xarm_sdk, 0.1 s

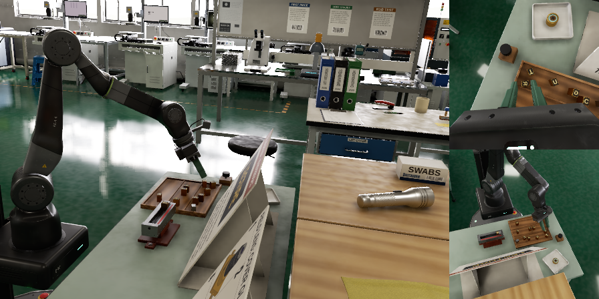R 534 224 61, 43 19 -88, 40 -92 0, 26. Camera 833 -1041 577, -17 93 -32, 98 19 6
arm.set_servo_cartesian([533.7, 223.9, 60.9, -179.9, -28.3, 23.5])
arm.set_gripper_position(203)

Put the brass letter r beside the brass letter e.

arm.set_servo_cartesian([533.4, 222.5, 54.4, -179.5, -27.9, 23.4])
